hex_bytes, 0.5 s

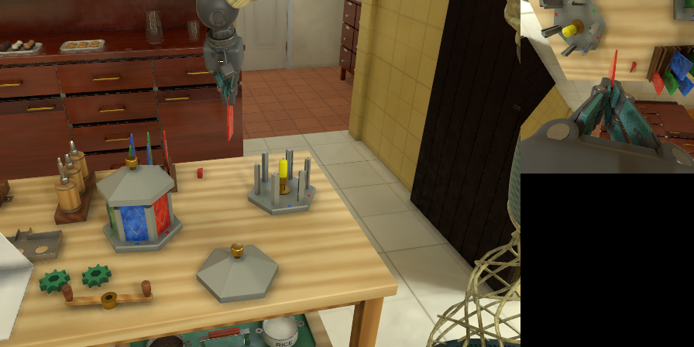R -75 364 1027, 5 92 38, -99 0 13, 3. Camera 641, 0 50 87, 100 0 0

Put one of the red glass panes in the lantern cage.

81748B8968A88359CDFFF
